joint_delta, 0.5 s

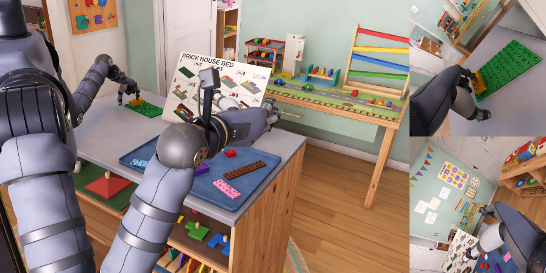R joints 0 38 30 141 73 -60 95, 443 -243 1174, 40 92 3, 90 -39 -19, 96, tips 15 -12 123, 21 106 124, 4 106 125, -13 107 122, -28 104 102. L joints 11 30 52 83 24 -78 -31, 401 688 823, -3 10 -99, -92 -39 -1, 52, tips 15 -1 124, 16 -93 126, 7 -44 74, -10 -40 66, -21 -39 59. Torso joints 681. Base. Camera 123 -782 1421, 36 80 -47, 92 -40 2

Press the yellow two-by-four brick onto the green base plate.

R499499499500499501499500 L519517499517492454510501t500501500i500499500m500500500r500500500l500500499 T501 B500500500
